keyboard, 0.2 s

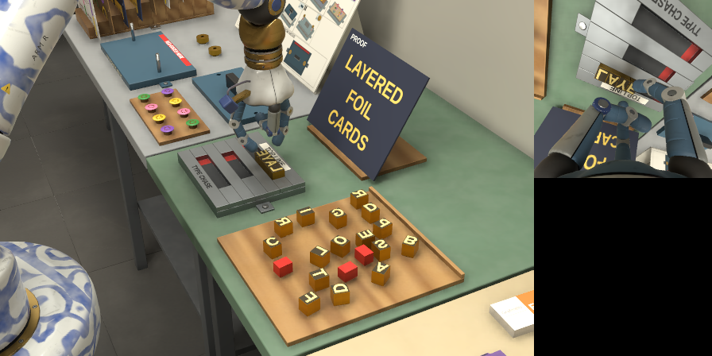R -26 637 1082, 0 100 1, -38 -1 93, 36, tips 0 29 102, 21 12 146, -21 12 146. Base. Camera 689, -2 54 84, 100 4 0

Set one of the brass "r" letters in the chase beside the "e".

> d19 r6 s15 x1
